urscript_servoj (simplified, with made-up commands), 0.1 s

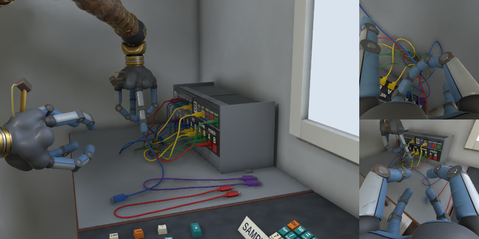R joints 74 76 -141 142 -62 -25 -118, 457 -17 980, 54 82 -18, 52 -49 -69, 55, tips 0 -37 179, 37 0 178, 0 37 179, -37 0 179. L joints -44 94 107 126 -83 -73 -65, 528 359 924, 0 0 -100, -95 -30 0, 0, tips 0 7 164, 123 0 175, 1 -7 165, -116 0 177. Torso joints 336. Base. Camera 727 -830 1209, -5 97 -23, 100 5 -3
right: servoj([1.2898, 1.3207, -2.4634, 2.4718, -1.0811, -0.4441, -2.0606])
right: rq_move(184)
right: set_thumb([0.000, -0.037, 0.179])
right: set_index([0.037, 0.000, 0.178])
right: set_middle([0.000, 0.037, 0.179])
right: set_ring([-0.037, 0.000, 0.179])
left: servoj([-0.7645, 1.6365, 1.8721, 2.1940, -1.4432, -1.2791, -1.1300])
left: rq_move(255)
left: set_thumb([0.000, 0.007, 0.164])
left: set_index([0.123, 0.000, 0.175])
left: set_middle([0.001, -0.007, 0.165])
left: set_ring([-0.116, 0.000, 0.177])
set_torso([0.336])
set_base([0.000, 0.000, 0.0000])

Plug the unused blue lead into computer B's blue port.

right: set_middle([-0.001, 0.038, 0.179])
left: set_thumb([0.000, -0.003, 0.156])
left: set_index([0.130, 0.000, 0.170])
left: set_middle([0.000, 0.009, 0.153])
